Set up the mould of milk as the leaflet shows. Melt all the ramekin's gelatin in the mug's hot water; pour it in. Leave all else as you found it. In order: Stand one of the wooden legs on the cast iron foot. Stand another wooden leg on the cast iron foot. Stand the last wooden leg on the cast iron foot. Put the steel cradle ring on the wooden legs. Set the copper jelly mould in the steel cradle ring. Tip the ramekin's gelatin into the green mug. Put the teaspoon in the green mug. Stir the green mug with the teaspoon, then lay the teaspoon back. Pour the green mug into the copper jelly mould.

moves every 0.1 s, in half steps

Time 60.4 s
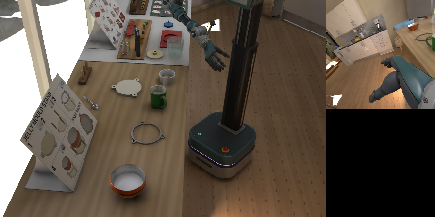C538 R586756671582548468466495406096t515488623i521606624m504606625r487607622l472604602e518725782

R503500500
hold
Ri501500500r500489501l500498501
Ri502500500m501500500r500458494l502476507
Ri502500500m502500500r502437467l506446496
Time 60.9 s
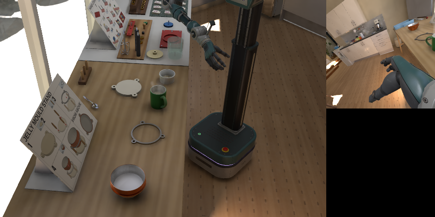C538 R586756671582548468466495406096t515488623i523605624m505606625r487575620l473588608e518725782

Rm502500500r503451448l507440468
Rl505463455
Rl501490466
Rl500500486
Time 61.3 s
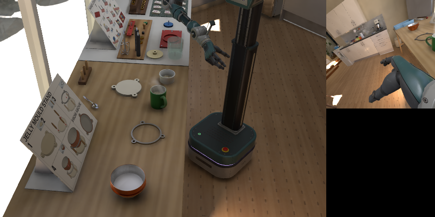C538 R586756671582548468466495406096t515488623i523606624m506606625r490540571l479538564e518725782

Ri500498501r500501495l500501494
R503496500t500506501i500491501m500494500
R503492500t500511501i500486501m500488500r500500497
R503492500t500512501i501488500m500488500
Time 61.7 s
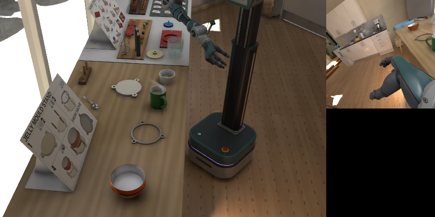C538 R586755671582548468466495406084t515496624i523593626m506597625r490540566l479539560e518725782

Rt500513500i501490500m500488500
Rt500512500i500489500m500488500
Rt500513500i500489500m500488500
Rt500512500i500489500m500488500
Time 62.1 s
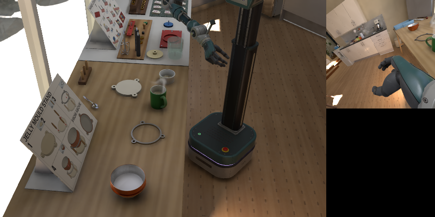C538 R586755671582548468466495406055t515512624i524580626m506582625r490540566l479539560e518725782

Rt500511500i500488500m500488500
Rt500510500i500494500m500489500
R506500500t500507500i500495500m500495500
Rt500503500m500497500
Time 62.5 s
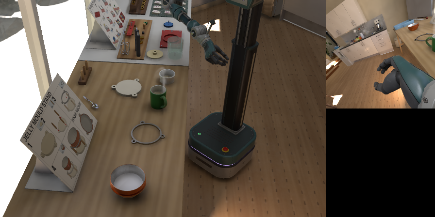C538 R586755671582548468466495406033t515523624i524571626m506571625r490540566l479539560e518725782

Rt500499500
Rt500506499i499496499m500495499r500500499l500500499
Rt500502500i500500499m500499500r499500500
Rt500501500i500501500r499500500
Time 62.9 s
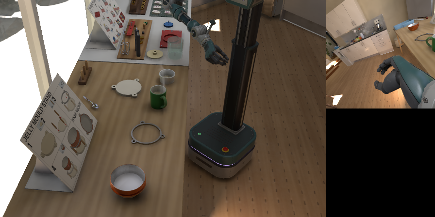C538 R586755671582548468466495406028t515526624i523568625m506568625r490540566l478539559e518725782

Rr500500501 B504503499
Rl501500501 B509508498
B517515496
R503500494 B523521495
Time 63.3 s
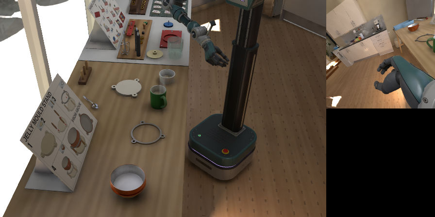C538 R586755666581548467465495406030t515525624i524570625m506569625r490540567l479539560e518725778

Rr500500499 B530526493
B535530492
B541535490
B545539490
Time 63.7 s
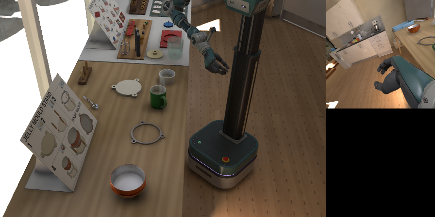C538 R583755647581548465463495407030t515525624i524570625m506569625r490540566l479539560e519725762

B549542489
B551544488
B554546487
B556548487
